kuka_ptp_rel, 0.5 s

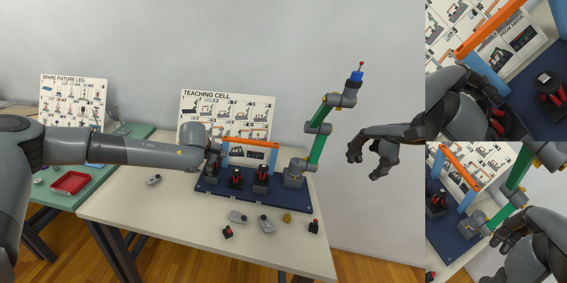R joints 45 70 -21 120 74 -82 29, 573 -218 254, 0 1 -100, 92 38 0, 43, tips 17 17 123, 26 76 125, 6 76 124, -13 40 67. L joints 82 68 -95 107 52 -46 72, 660 176 84, 3 -2 -100, -100 9 -4, 51, tips 16 -11 123, 26 -78 125, 6 -80 124, -13 -41 59. Torso joints 536. Base. Head 17 33. Camera 136 25 551, 80 24 -55, 29 -96 0

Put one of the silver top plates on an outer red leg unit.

R: PTP_REL {A1 -0.06, A2 0.04, A3 0.05, A4 0.06, A5 0.01, A6 0.01, A7 0.02}
L: PTP_REL {A1 2.73, A2 1.84, A3 1.68, A4 1.91, A5 4.58, A6 -2.27, A7 -3.08}
L: GRIP(53.6)
L: SET_thumb({thumb_x -0.3, thumb_y -2.4, thumb_z 0.1})
L: SET_index({index_x 0.0, index_y 1.1, index_z 0.1})
L: SET_middle({middle_x 0.0, middle_y 2.0, middle_z 0.0})
L: SET_ring({ring_x 0.3, ring_y 0.7, ring_z 4.3})
